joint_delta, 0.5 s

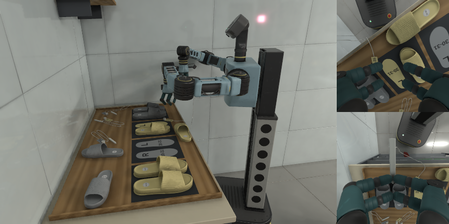R joints 96 52 -76 118 -78 105 138, 397 -176 215, 0 0 -100, -34 94 0, 1, tips 19 -8 108, 19 9 109, -19 7 108, -19 -6 108. L joints 92 34 -83 104 -87 98 147, 442 91 150, -1 1 -100, 24 97 0, 34, tips 19 25 110, 19 -25 109, -19 -25 109, -19 25 110. Torso joints 636. Base. Camera 183 1318 599, 20 -91 -37, -98 -20 -3

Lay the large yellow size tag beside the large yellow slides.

R500500500500501500501499t500502499i500496498m500499499r500501499 L447309447323428424545499t500501500i500499500m500500501r500501500
